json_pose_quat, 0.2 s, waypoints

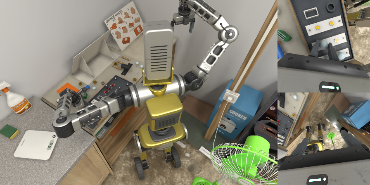R 317 -250 438, 0 0 -100, 0 -100 0, 110. L 229 422 69, 8 -40 -91, -98 -18 -1, 28. Base. Camera -552 229 1088, 61 -13 -78, -27 -96 -6
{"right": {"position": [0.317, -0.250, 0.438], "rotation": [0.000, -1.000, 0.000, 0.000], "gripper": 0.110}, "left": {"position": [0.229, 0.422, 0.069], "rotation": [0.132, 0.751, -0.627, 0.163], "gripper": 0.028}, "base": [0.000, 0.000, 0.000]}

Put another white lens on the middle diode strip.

{"left": {"position": [0.229, 0.422, 0.066], "rotation": [0.131, 0.749, -0.629, 0.161], "gripper": 0.000}}
